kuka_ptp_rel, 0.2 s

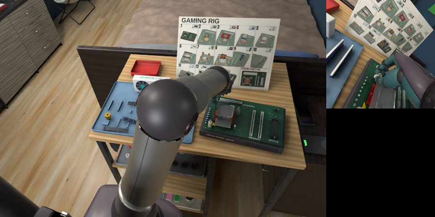R joints 51 19 39 106 -5 21 -14, 555 -113 107, 4 -1 -100, 100 -1 4, 5, tips 15 36 125, 23 54 125, 6 58 126, -10 42 59, -21 40 54. Torso joints 561. Base. Camera -109 -193 774, 62 28 -73, 33 -94 -8

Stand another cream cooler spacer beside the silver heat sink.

GRIP(0.0)
